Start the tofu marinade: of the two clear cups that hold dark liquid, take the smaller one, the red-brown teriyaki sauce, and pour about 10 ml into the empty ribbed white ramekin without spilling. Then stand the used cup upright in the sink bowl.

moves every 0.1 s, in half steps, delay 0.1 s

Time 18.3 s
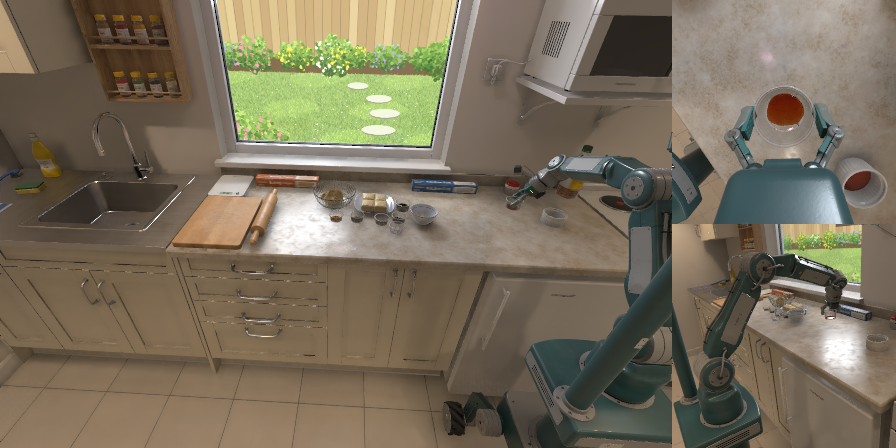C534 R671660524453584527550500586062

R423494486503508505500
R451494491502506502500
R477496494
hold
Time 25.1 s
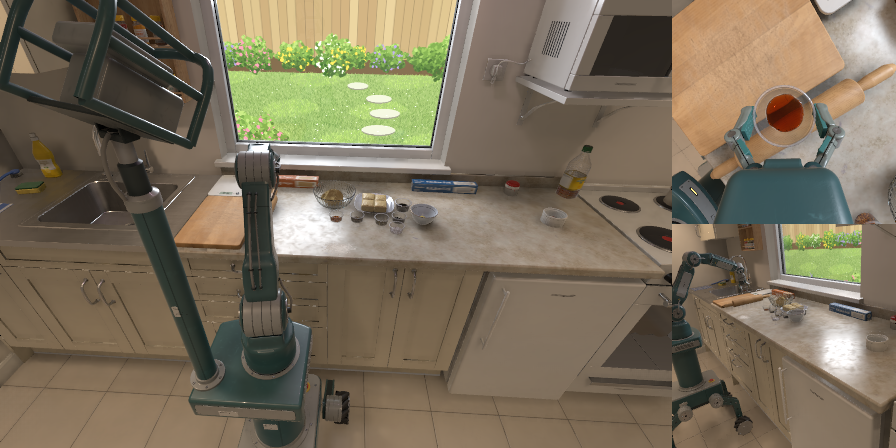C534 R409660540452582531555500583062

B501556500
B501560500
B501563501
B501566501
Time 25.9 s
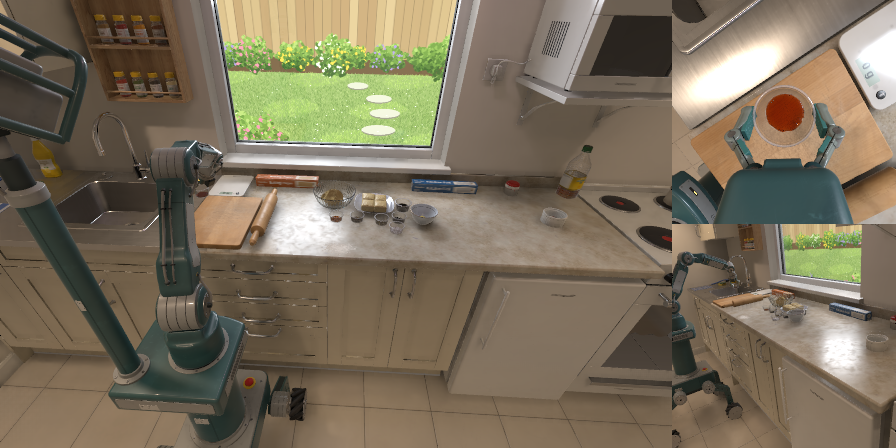C534 R357660544452582531555500583062

B501574500
B501574501
B501573501
B501573500
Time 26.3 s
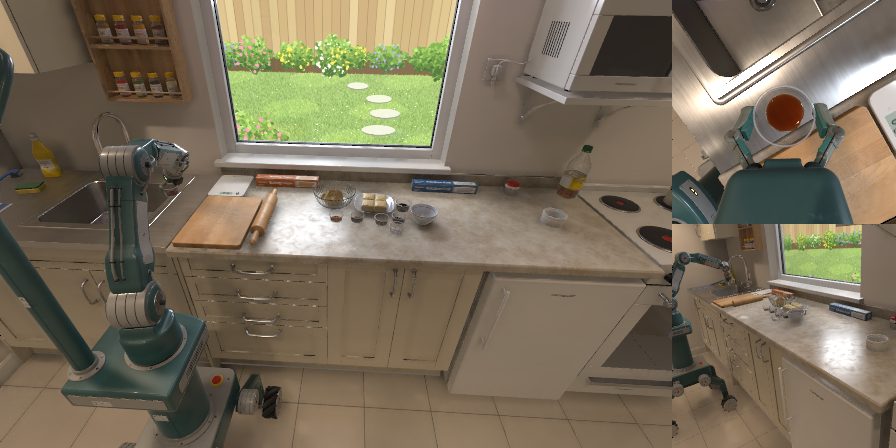C534 R325660547452582531555500584062

B501572500
B501570500
B501569501
B501567501
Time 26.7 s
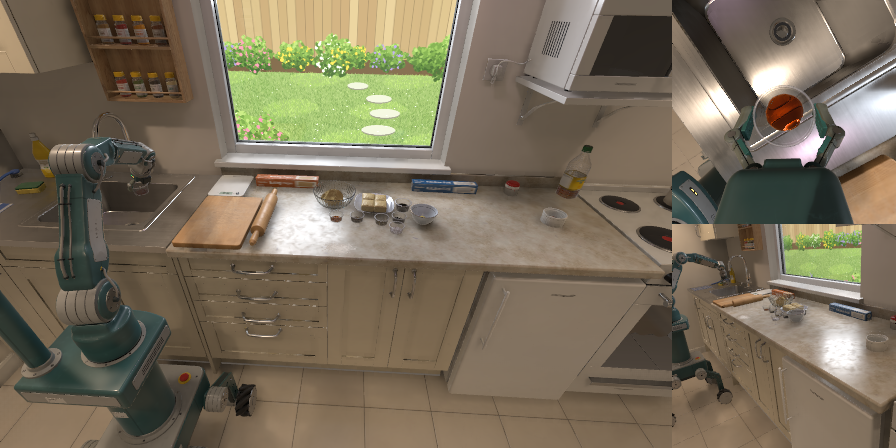C534 R289660549452582531555500584062

B501565500
B501561500
B501558500
B501554500
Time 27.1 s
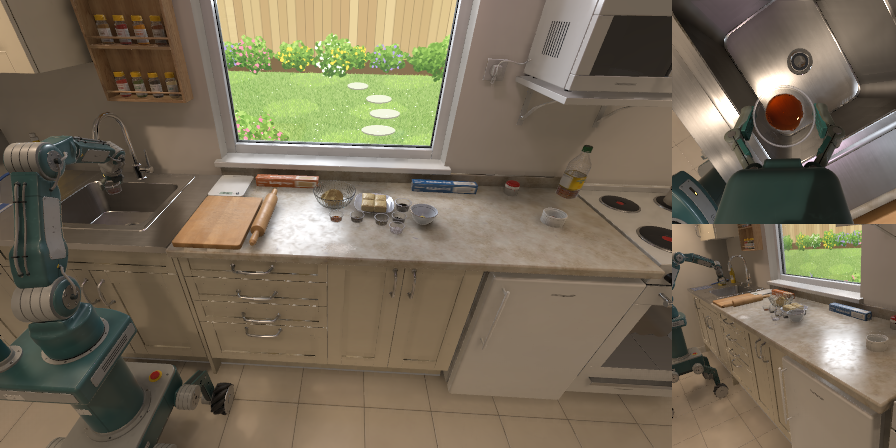C534 R261660551452582531555500584062

B501550500
B501546500
B501542500
B500537501
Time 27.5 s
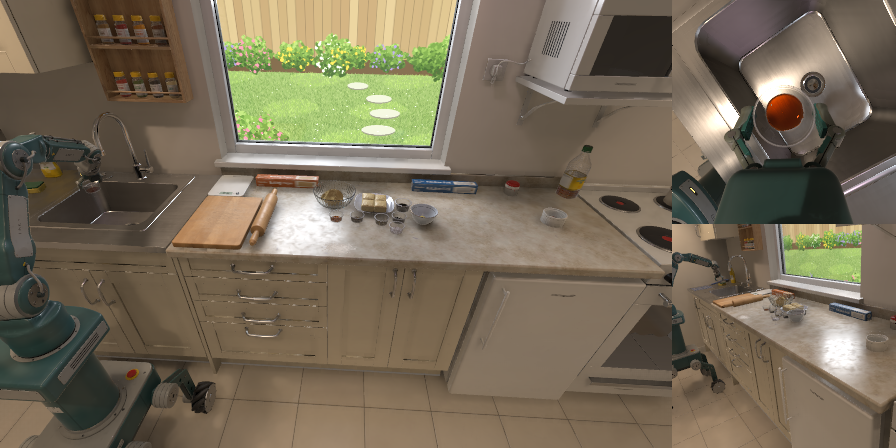C534 R242660553452582531555500584062

B500532501
B500527500
B501522500
B501517500
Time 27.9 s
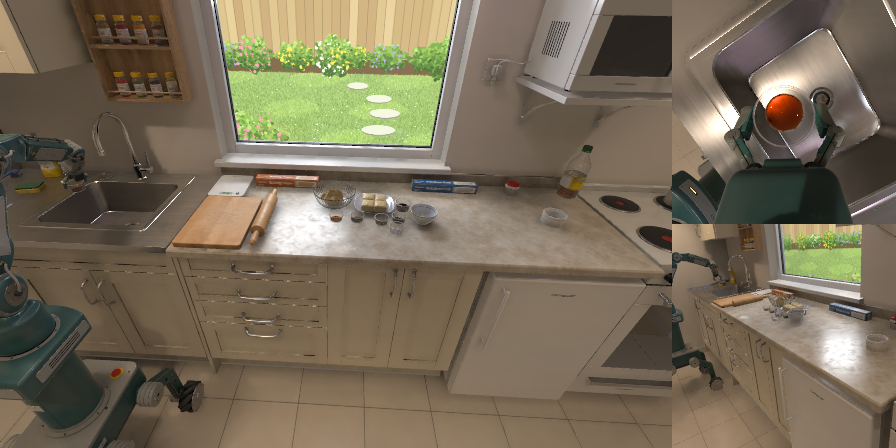C534 R226660554452582531555500584062

B500511500
B500505500
hold
hold
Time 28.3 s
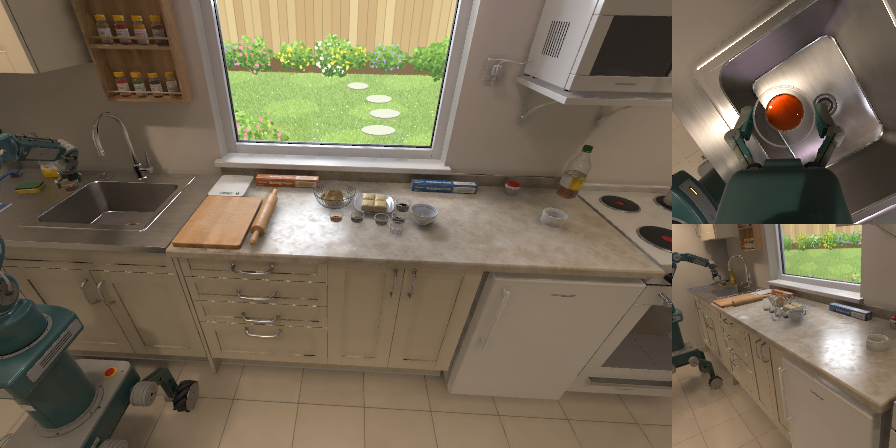C534 R222660554452582531555500584062

hold
hold
hold
hold
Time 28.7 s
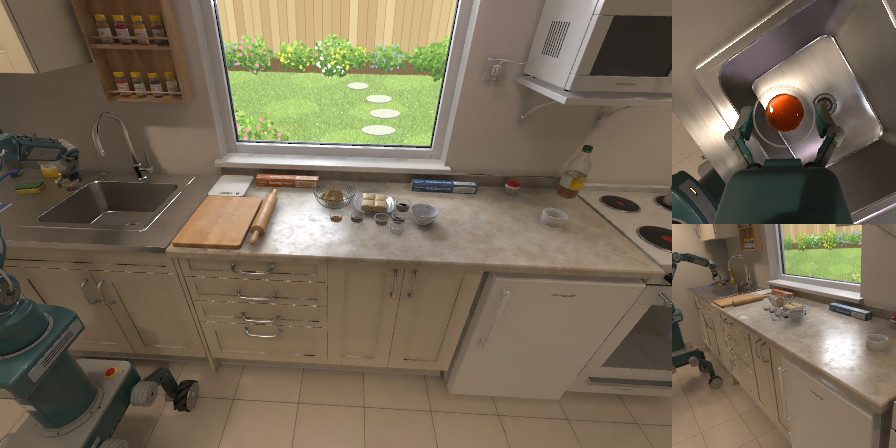C534 R222660554452582531555500584062

hold
hold
R503510507
R502526516
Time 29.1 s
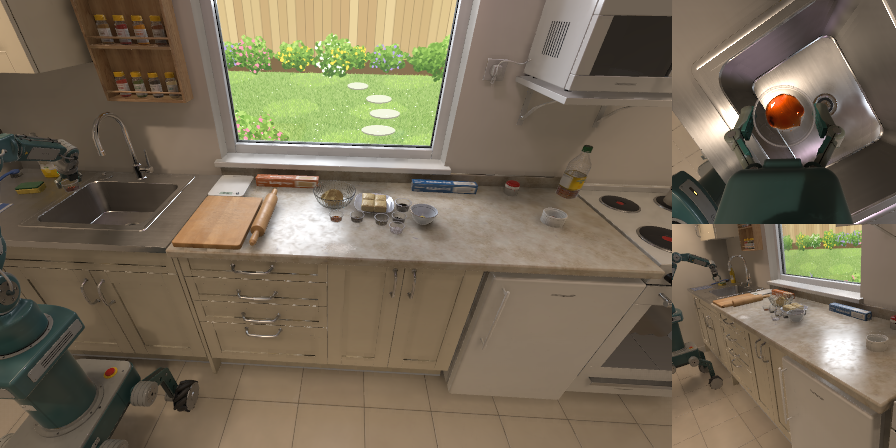C534 R222660554452582531555500584062

R499546530
R500560540
R500576542
R500582538
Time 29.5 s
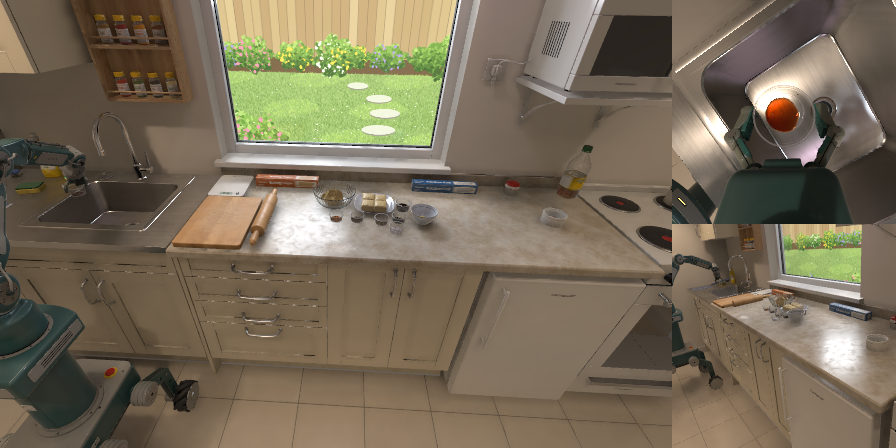C534 R222670561452582531555500584062

R499588530
R501590520
R502592512
R503592507
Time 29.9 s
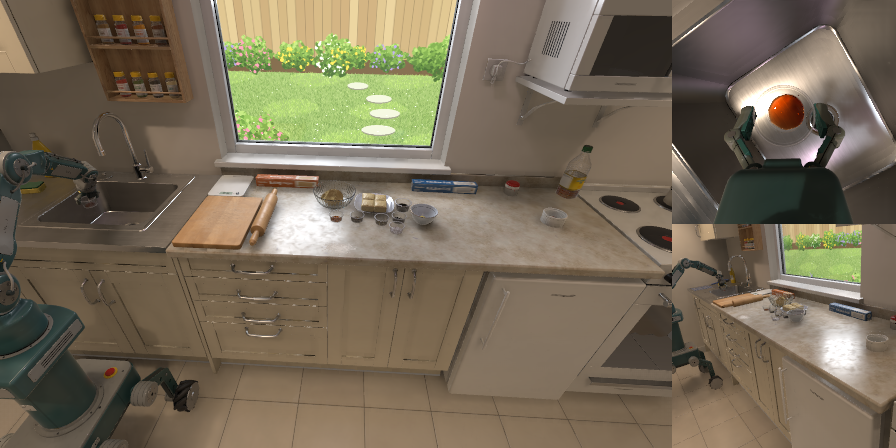C534 R221693568452582531555500584062

R502594502
R502592502
R502588502
R502578502
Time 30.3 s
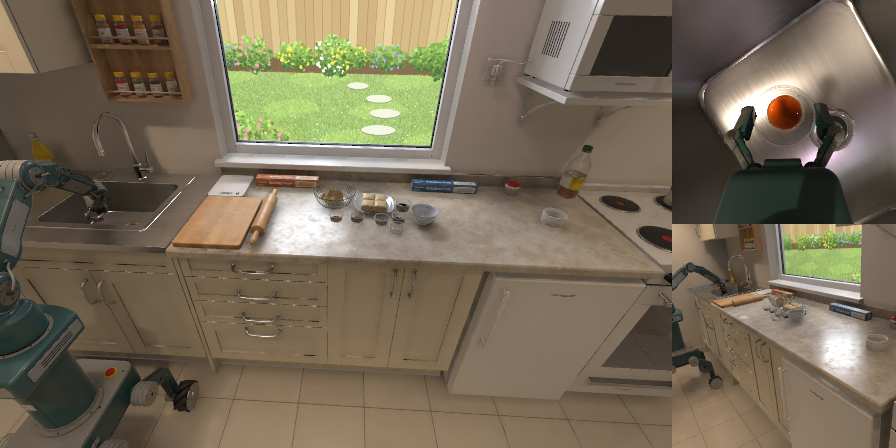C534 R221712569452582531555500584062

R502560502
R502538502
R502522500
R502514498
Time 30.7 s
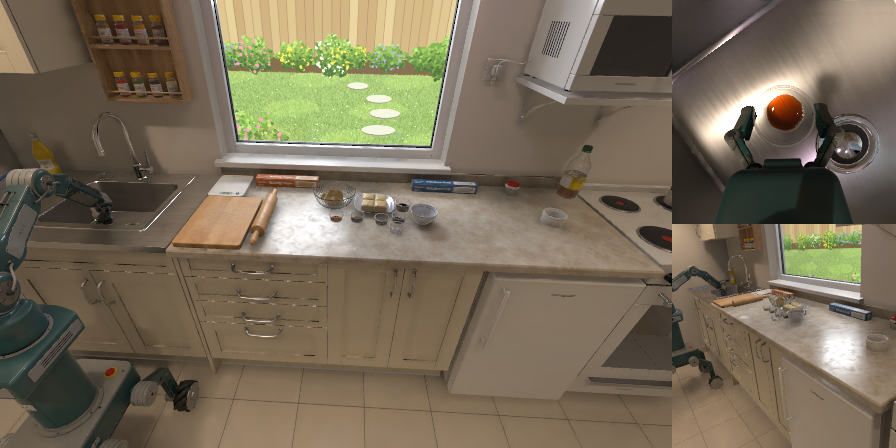C534 R221726570452582531555500584062

R502504498
hold
hold
R500496498
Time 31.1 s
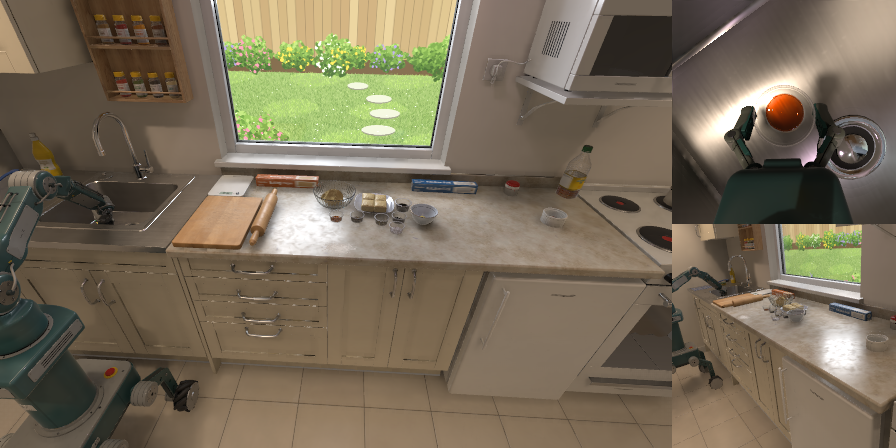C534 R222728570453582531555500584062

hold
hold
hold
hold
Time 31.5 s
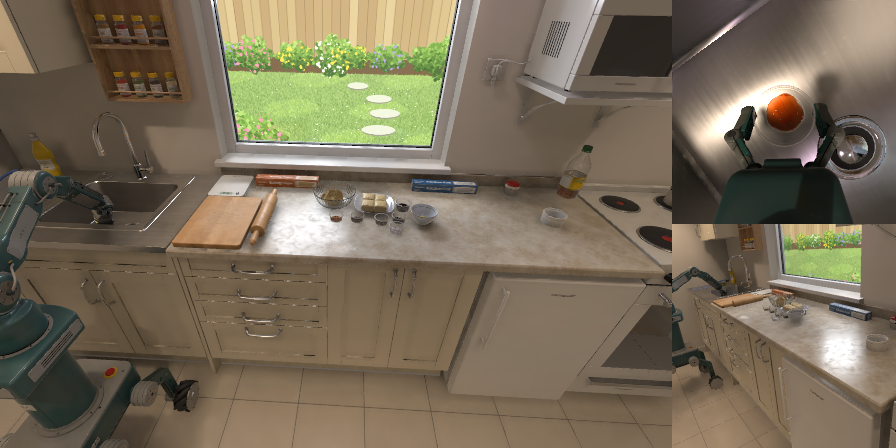C534 R221728570453582531555500584062

hold
hold
hold
hold
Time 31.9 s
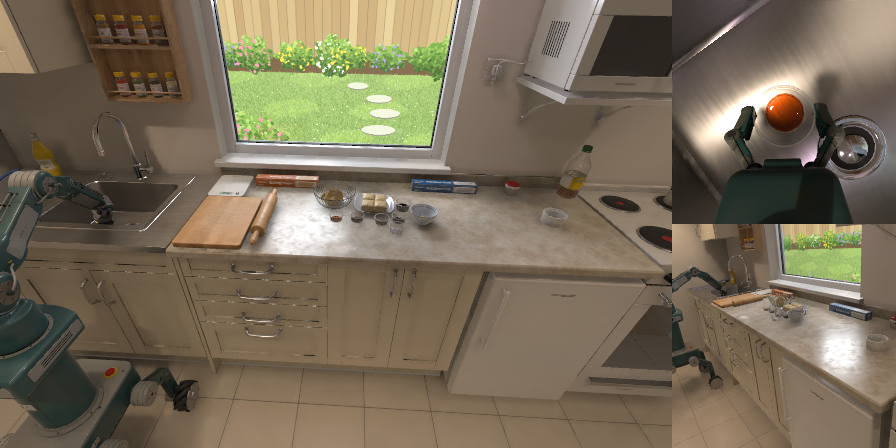C534 R221728570453582531555500584062

hold
hold
hold
hold
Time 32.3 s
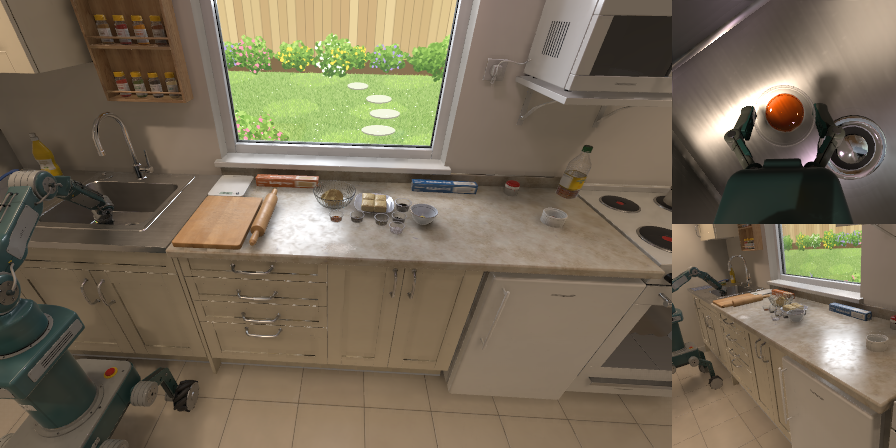C534 R221728570453582531555500584062

hold
hold
R502498498500500502510
hold
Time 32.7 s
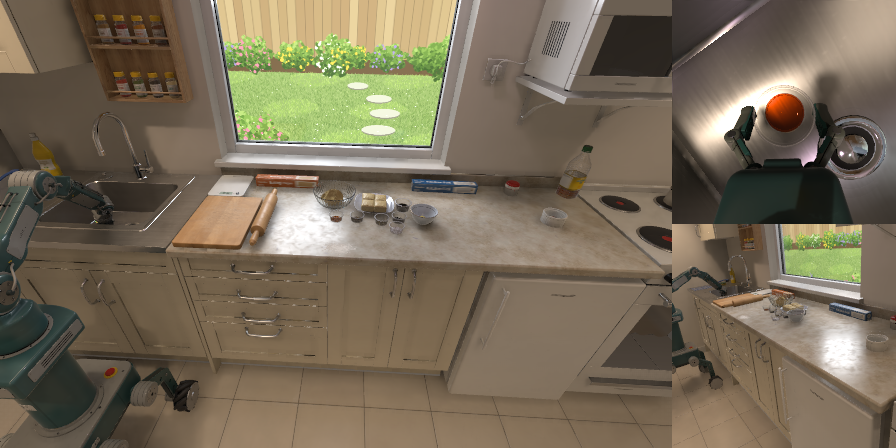C534 R221728570453582531555500584062

R502496498
hold
R503492496
R509482493
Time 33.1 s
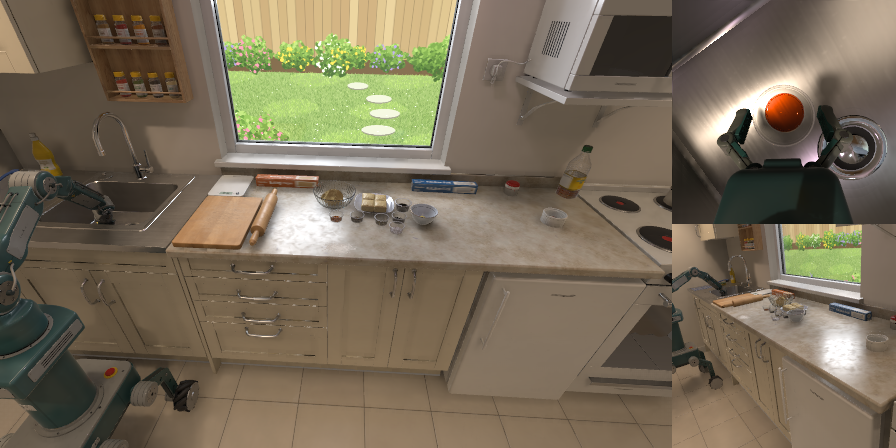C534 R222728570452582531555501584070

R516464488
R518436487
R516412488
R509398491
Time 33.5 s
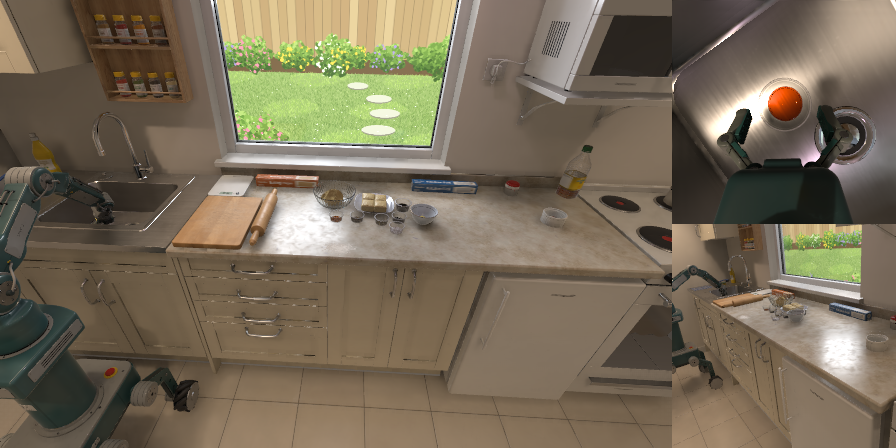C534 R224718568452582531555500584070

R505392495
R500390490
R497392479
R492398462
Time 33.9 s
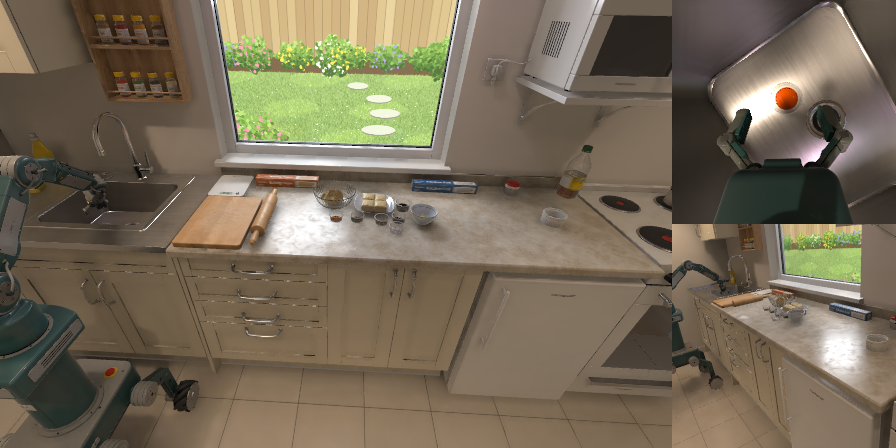C534 R225695566452582531555500584070

R488408446
R484420431
R484434429
R488452444
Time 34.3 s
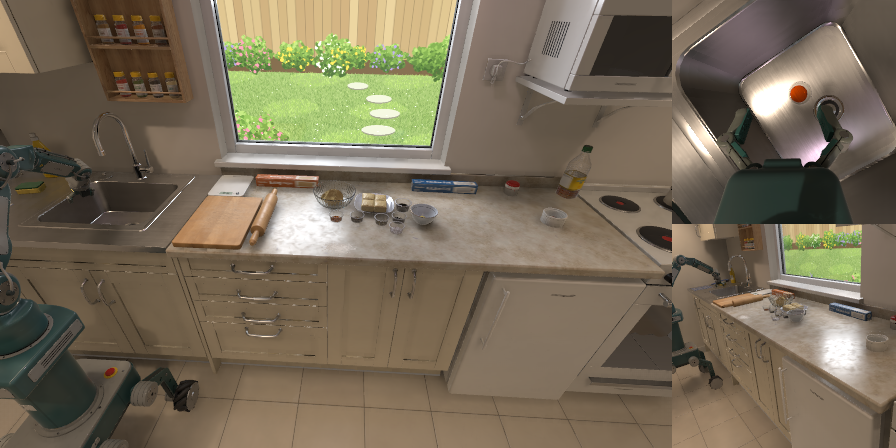C534 R222679556452582531555500584070

R492470460
R497486479
hold
hold
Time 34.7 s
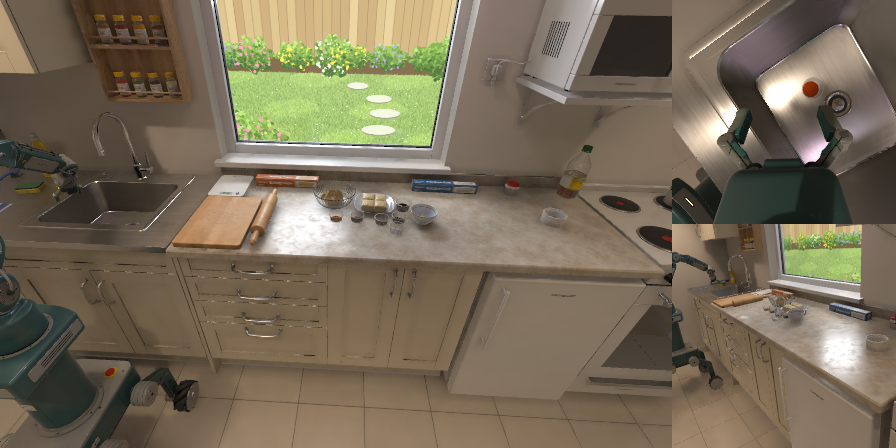C534 R220672547452582531555501584070

hold
R500496498500500498500
hold
hold
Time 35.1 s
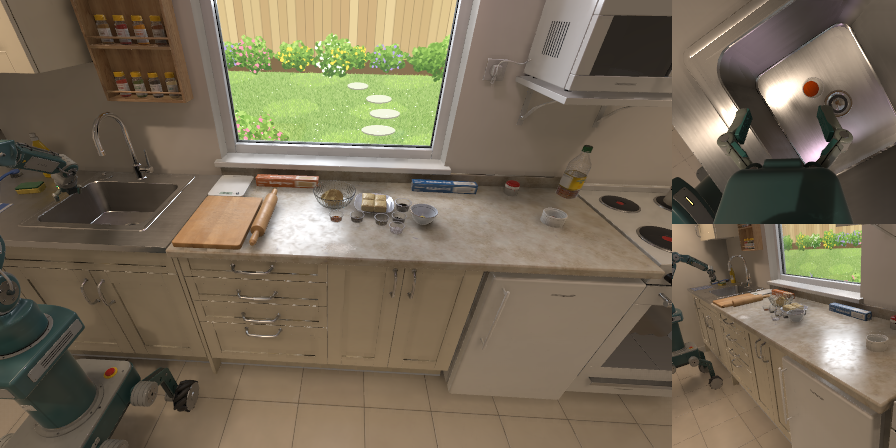C534 R220672547453582531555500584070

hold
hold
hold
hold
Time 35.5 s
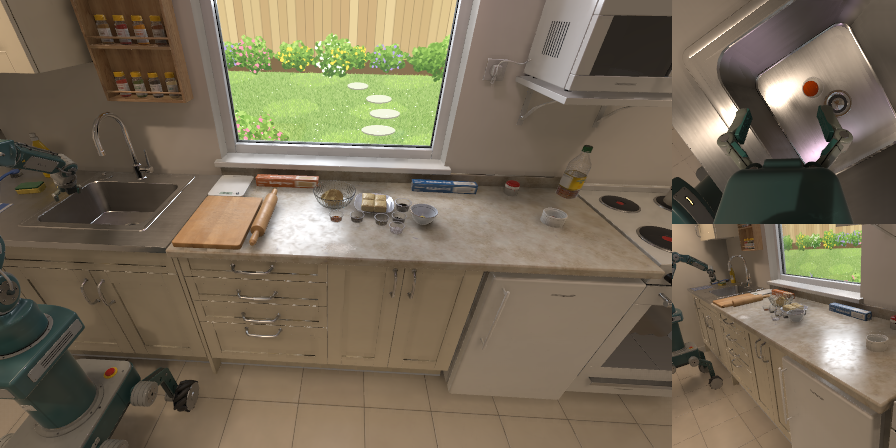C534 R220672547453582531555500584070

hold
hold
hold
hold
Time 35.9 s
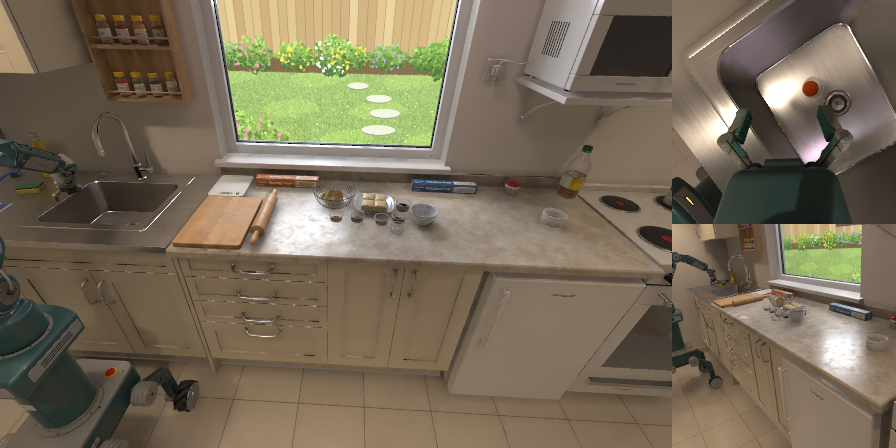C534 R220672547453582531555500584070

hold
hold
hold
hold
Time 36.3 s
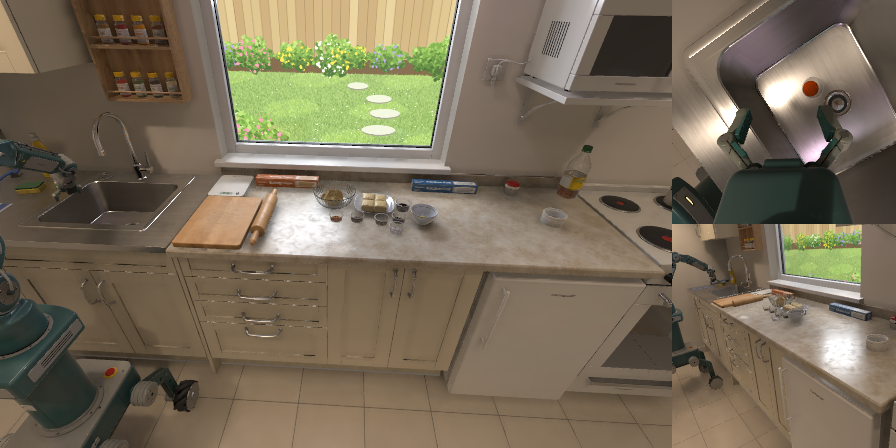C534 R220672547453582531555500584070

done
